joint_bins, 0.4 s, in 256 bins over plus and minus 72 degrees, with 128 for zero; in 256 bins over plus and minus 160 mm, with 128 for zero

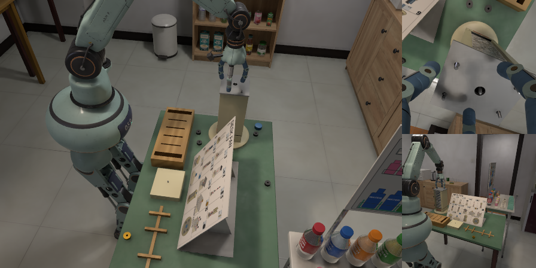R joints -13 25 95 -2 55 -70, 503 110 333, 1 -1 -100, 11 99 -1, 78, tips 0 -48 153, 40 24 153, -41 24 153. Torso joints 315. Base. Camera 510 -884 1041, -8 69 -72, 99 14 3

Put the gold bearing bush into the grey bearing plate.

145 115 153 130 115 135 120 128 134 127 125 126 127 132 125 127 128 128 128 128
